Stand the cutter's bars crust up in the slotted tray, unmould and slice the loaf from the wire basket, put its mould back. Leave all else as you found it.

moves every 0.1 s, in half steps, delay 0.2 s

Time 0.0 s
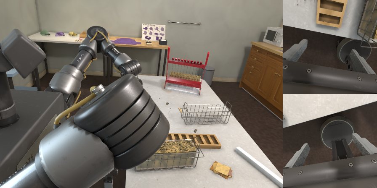C527 R483637362500600500500500400110e495540306 L494652470500600500499500400110e446552496

hold
L511482508502496492500
L526456523505490478500
L539434533508484468500
L542426536507482465500
L544428537509482466500
L545428538509482466500
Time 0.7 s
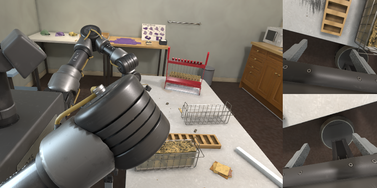C527 R483637362500600500500500400110e495540306 L500640475518598505509503400110e436551497

L545428538510482465500
L542428536507484465500
L541426538507484465500
L543424539508482464500
L543424539510482465500
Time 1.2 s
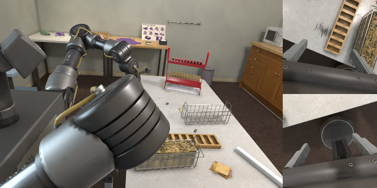C527 R483637362500600500500500400110e495540306 L512622485545588516525504403110e425551499

L544424537510482465500
L541422538509482466500
L539422537507484465500
L530440530506488472500
L515472515
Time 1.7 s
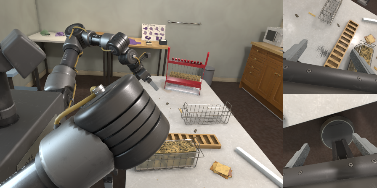C527 R483637362500600500500500400110e495540306 L522602495566569530541501409110e421551498

L504494502502498496500
L501500498
hold
hold
R500494500 L498496499
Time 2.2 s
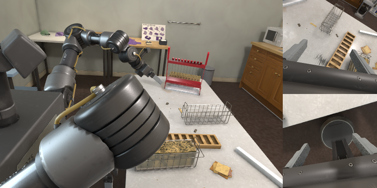C527 R483637362500600500500500400110e495540306 L524599496569564533544500410110e421551499

R500486500e500486500 L500486500e500486500
R500476500e500476500 L500474500e500474500
R498468499e502466501 L498466499e502464501
R498462499e502460501 L498462499e500460500
R500450500e499452497 L500452500e501452498
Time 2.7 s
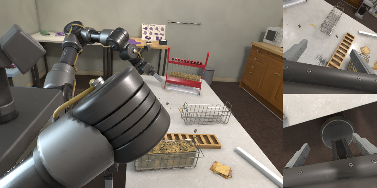C527 R483633362500600500500500400110e495535306 L524595497569564533544500410110e421547498

R501444498e496448495 L500444500e500448496
R501446498e496450495 L499444497e499450497
R498452499e498454499 L499450497e501454498
R498456499e500458500 L500456500e500456500
R500456500e500458500 L502458501e500456500
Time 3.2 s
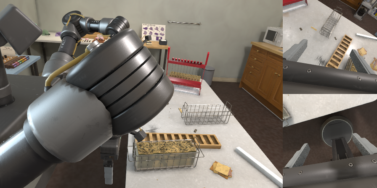C527 R483620362500600500500500400110e494523305 L524582496569564533543500410110e421534498

R500460500e502458501 L500458500e502458501
R500458500e502456501 L498456499e502456501
R498454499e500454500 L498452499e500454500
R500454500e500454500 L500454500e500454500
R500454500e500454500 L501454498e500454500
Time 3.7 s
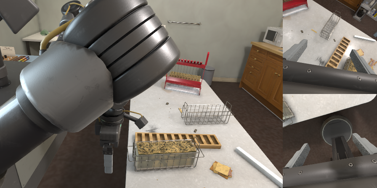C527 R483609362500600500500500400110e494512305 L524571497569564533544500410110e421523498

R500454500e500454500 L500454500e500454500
R500454500e500454500 L500454500e500454500
R501454498e500454500 L500452500e500454500
R501452498e500454500 L499452497e500454500
R498456499e500456500 L499456497e502456501
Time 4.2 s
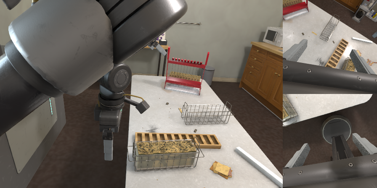C527 R483597362500600500500500400110e494500305 L524559497569564533543500410110e421511498

R500456500e500456500 L500456500e502456501
R500458500e500456500 L500458500e500456500
R500456500e500456500 L500456500e500456500
R498454499e500454500 L500454500e500454500
R498454499e500456500 L500454500e500456500
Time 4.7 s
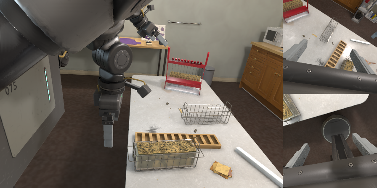C527 R483586362500600500500500400110e494489305 L524548497569564533543500410110e421500498

R500456500e500456500 L498456499e500456500
R500456500e500456500 L499456497e500456500
R501458498e500458500 L500458500e502456501
R501458498e502458501 L500458500e502458501
R500462500e504460502 L500462500e503460504
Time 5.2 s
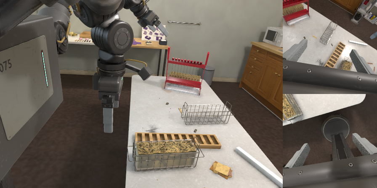C527 R483575362500600500500500400110e494478305 L524536496569564533543500410110e421489498

R498472499e504468505 L501470498e503466504
R498482499e503478504 L500482500e502478501
R500490500 L500492500e500490500
Le500498500
hold
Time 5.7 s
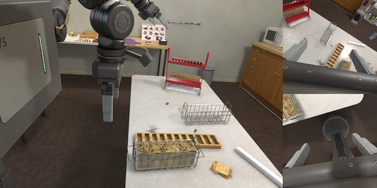C527 R483568362500600500500500400110e495471306 L524530497569564533543500410110e421482499

hold
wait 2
L501500498
L505504498501502498500
L513510498500504496500
L518516496498504495500e510536519
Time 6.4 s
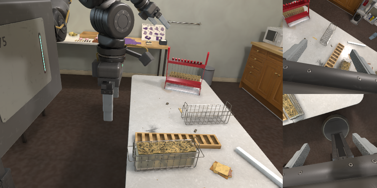C527 R483568362500600500500500400110e495471306 L525530496569564533543500410110e421482499

R500500500 L522522496499506493500e513548523
L527528496499506490500e515558526
L530534496499506488500e517568527
L531536494498506487500e519578528
L533542493499506486500e517588527
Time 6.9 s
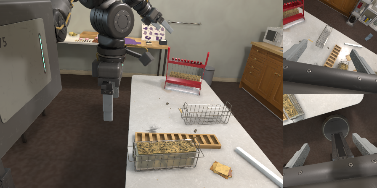C527 R483568362500600500500500400110e495471306 L531536496575559529539496408110e425494504

L534544491498504483500e519596524
L533550490498500483500e518612521
L530552491498498483500e519620515
L528556495497496485500e521628507
L523562494495492484500
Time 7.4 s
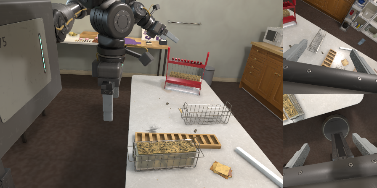C527 R483568362500600500500500400110e495470306 L539548494583549526536489407110e430520510

L516568495494488486500e516640488
L508576498495484488500e510642478
L503576495494482490500e505644469
L493584496494478494500e504642454
L485588494494476499500e503640445
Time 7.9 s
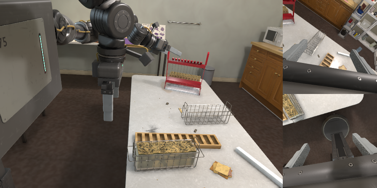C527 R483568362500600500500500400110e495471306 L542568493585541534545480413110e433554506

L479594493492474502500e498634433
L470598488492472507500e495630425
L461602484490472510500e491620416
L455602478490472515500e489610410
L449600472488474518500e487600407
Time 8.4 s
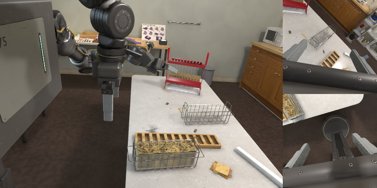C527 R483568362500600500500500400110e495471306 L536591491574547548563476426110e432588489

L443600467489474521500e487590402
L440594463488476523500e486576404
L440590459487478525500e486566404
L439582453487482525500e484556407
L440576452488484526500
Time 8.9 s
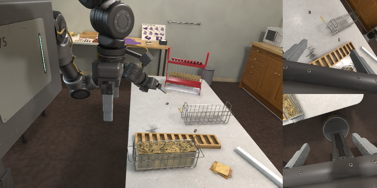C527 R483568362500600500500500400110e495470306 L522615483553565555581483443110e428609465

L444564452487486525500
L449556455488488523500
L453550457489490521500e491524432
L460538465491492518500e493518446
L469530470492494514500e493514453
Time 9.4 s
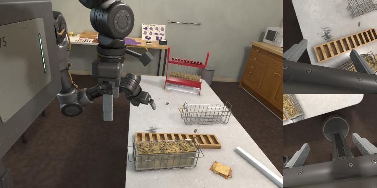C527 R483568362500600500500500400110e495471306 L508632471532579552589495454110e424618446

L478520477494496511500
L486514483
L493506492
L496502498499500502500
hold
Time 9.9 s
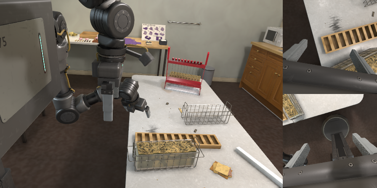C527 R483568362500600500500500400110e495471306 L503637466524584550590500457110e423620438

hold
hold
B500500497
B500500491
B500500481
B500500471
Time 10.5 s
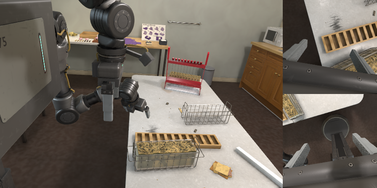C527 R483568361500600500499500400110e494471305 L503637465523584549590500457110e424621438

R502500496 L502498496 B500500462
B500500453
B500500445
R499500497 L501500498 B500500438
B500500432
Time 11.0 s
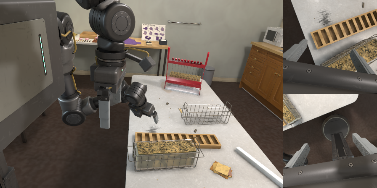C527 R484568351500600500486500401110e487471293 L517637452529584546584500445110e436621434

L501498498 B500500426
B500500421
B500500418
B500500415
B500500414
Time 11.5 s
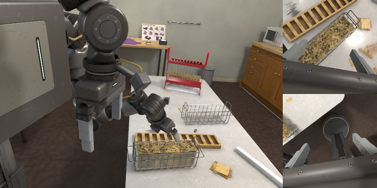C527 R481568328500600500458500409110e468471273 L542637415541584535565500424110e458621422

B500500415
B500500416
L500500500 B500500418
B500500423
B500500426
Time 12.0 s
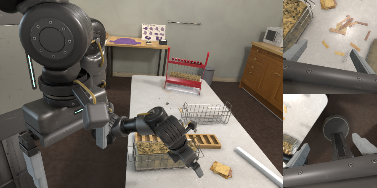C527 R472568308500600500435500424110e442471257 L554637375549584523541500409110e477621403

B500500433
B500500439
B500500445
L499500502 B500500454
B500500463
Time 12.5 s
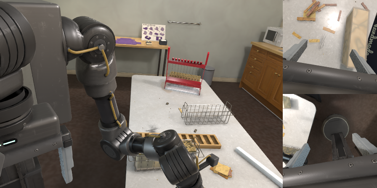C527 R459568293500600500418500442110e419471251 L555637337553584510518500402110e487621384

L501500503 B500500473
R501500503 B500500482
L501500503 B500500491
L501500503 B497500494
R502498501 B491500489
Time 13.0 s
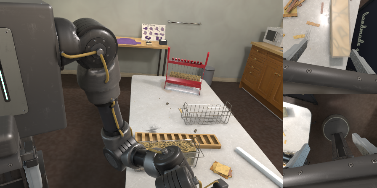C527 R453568288500600500413500451110e410471250 L553637321554584504507500400110e490621377

B483500479
R495498504 B475501469
L494496503 B468501460
R494498503 L495496502 B461502452
L497498501 B455502444
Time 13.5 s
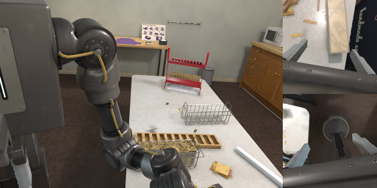C527 R445568291500600500409500458110e397471259 L547637318554584500500500400110e487621379

B448503436
B444503431
R497498505 L498498504 B440504426
B436505420
R499500502 L500500500 B433505416
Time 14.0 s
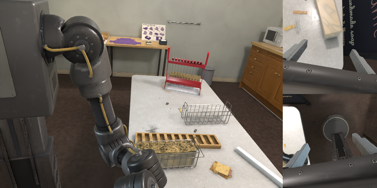C527 R421568307500600500402500478110e365471288 L527637311553584488478500402110e481621384

L499498502 B433505418
B431505416
B431506415
B433505418
B435505421
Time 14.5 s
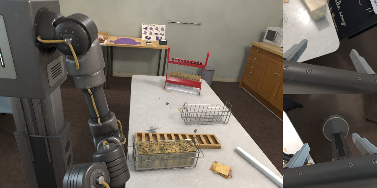C527 R394568338500600500400500509110e336471336 L496637309547584473450500414110e475621392

B440505426
B443504429
L502502496 B447504436
B452503443
R503500499 L503500499 B459503450
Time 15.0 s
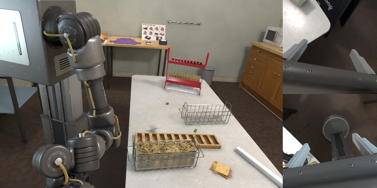C527 R379568374500600500407500538110e323471384 L468636316537584460426500432110e473621400

B466502460
B474502469
L500504496 B481501479
B490501488
R501500494 L503502499 B495501495
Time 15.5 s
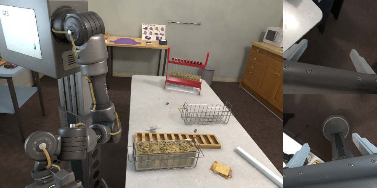C527 R376568392500600500414500550110e322471410 L456636323531584455418500443110e472621406

R500500496 B494501502
B486501510
B476501520
L503496506 B467500530
L507496508 B458499540
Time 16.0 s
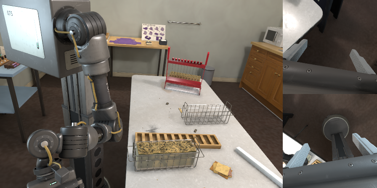C527 R378568395500600500414500550110e326471415 L459637326531584456418501443110e476621412

R508498507 B452498547
L504500502 B445498552
B439497556
B434496560
B431495563
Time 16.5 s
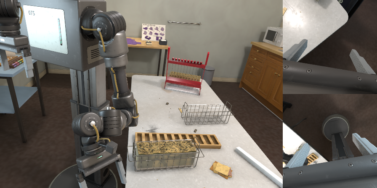C527 R400568414500600500408500538110e347471426 L489637357537584460426500433110e496621446

B428495563
B426495563
B426495562
B427495561
B430495558
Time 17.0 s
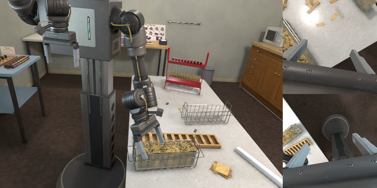C527 R428568447500600500401500517110e374471448 L528637411545584469443500418110e514621500

B432495556
R498500499 B437495551
B444496543
B448497538
B456497532
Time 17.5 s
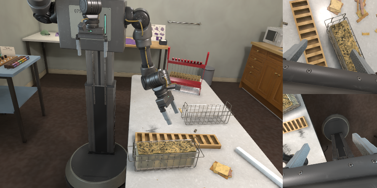C527 R448568487500600500400500494110e393471472 L553637474550584480463500407110e520621551

L497500496 B465498527
B473498519
R499502493 L499502493 B481498512
R497502494 B491499506
L498500495
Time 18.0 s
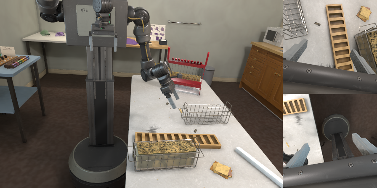C527 R453568506500600500401500485110e400471486 L559637503552584484471500404110e519621577

hold
hold
hold
hold
hold
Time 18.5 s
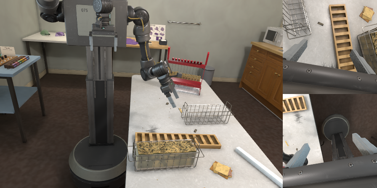C527 R453568505500600500401500485110e399471486 L559637502552584485471500404110e519621577

hold
R499500497
hold
hold
B499500501
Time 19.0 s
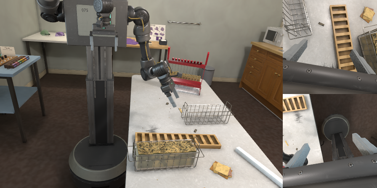C527 R453568506500600500401500485110e400471486 L559637503552584485472500404110e519621577

B494500503
B486500507
B477500511
B468500514
B460500517
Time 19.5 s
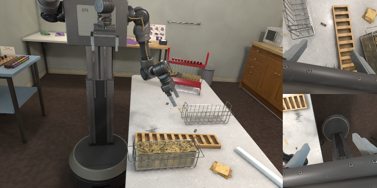C527 R454568509500600500402500482110e402471490 L560637509553584487474501403110e518621585

B452500522
B446499527
R499500502 L499498502 B440499533
L500498504 B435499536
B431498539
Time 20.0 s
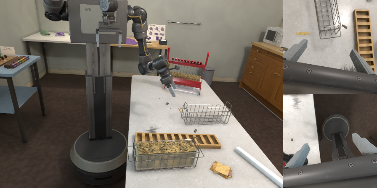C527 R456568536500600500404500473110e406471513 L562637545554584491483500401110e512621619

B430498541
B427498542
B427498542
B428498543
L500500500 B431498542
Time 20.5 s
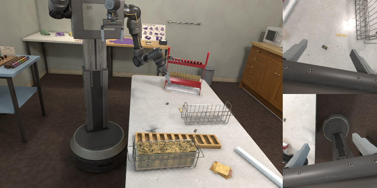C527 R454568576500600500408500460110e408471546 L557637601554584499498500400110e497621667

B433498541
B437498539
B442498535
B449499530
B455499526
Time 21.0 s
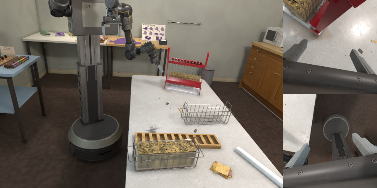C527 R447568614500600500415500447110e406471577 L546637654554584507512500401110e477621709

L500500496 B463499522
B472499518
L501502494 B480500511
B489500506
hold
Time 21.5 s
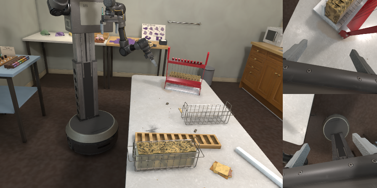C527 R440568635500600500420500440110e403471593 L535636683553584511520500402110e464621730

L502500496
hold
R500500500
hold
hold
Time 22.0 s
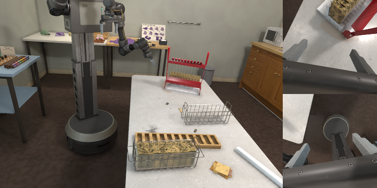C527 R440568636500600500420500440110e403471593 L535637684553584512521500402110e464621730

hold
hold
hold
hold
L537502495498514504486
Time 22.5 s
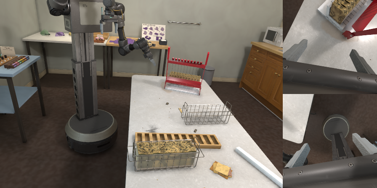C527 R440568636500600500420500439110e403471593 L534637684553584512521500402110e464621731

L576506489498526508500
L596514495500532509500
L596520504500534509500
L588516518501536507500
L574510526500536504500
